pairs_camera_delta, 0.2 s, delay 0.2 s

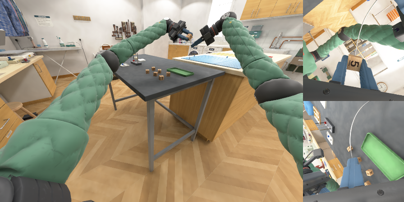R 292 -392 715, -72 36 59, 60 74 30, 0. L 224 -388 610, 58 67 -47, 67 -72 -19, 24. Camera 1108, 0 -85 -53

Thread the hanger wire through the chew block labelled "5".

R: position x=-5 y=-2 z=-5 | L: position x=+0 y=+1 z=+0 rotation rx=+0.4 ry=-0.5 rz=+0.8 grip=-24
